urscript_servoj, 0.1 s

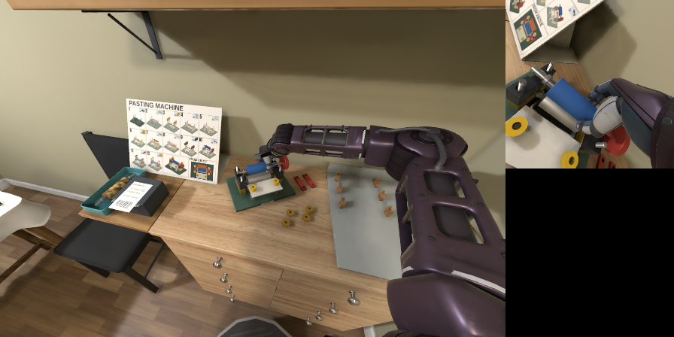R joints 99 42 -108 96 63 -53 56, 589 -136 104, 0 -2 -100, 98 18 0, 30, tips 13 18 104, 20 60 105, 6 60 105, -8 37 47, -18 35 43. Torso joints 700. Base. Camera 134 -16 526, 72 -12 -68, -16 -99 0
servoj([1.7216, 0.7291, -1.8875, 1.6824, 1.1080, -0.9254, 0.9807])
rq_move(162)
set_thumb([0.013, 0.018, 0.104])
set_index([0.020, 0.060, 0.105])
set_middle([0.006, 0.060, 0.105])
set_ring([-0.008, 0.037, 0.047])
set_little([-0.018, 0.035, 0.043])
set_torso([0.700])
set_base([0.000, 0.000, 0.0000])

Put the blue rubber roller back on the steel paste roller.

servoj([1.7195, 0.7163, -1.8930, 1.6784, 1.0956, -0.9371, 0.9812])
rq_move(208)
set_thumb([0.015, 0.045, 0.094])
set_index([0.019, 0.045, 0.101])
set_middle([0.005, 0.047, 0.100])
set_ring([-0.008, 0.036, 0.047])
set_little([-0.018, 0.034, 0.043])
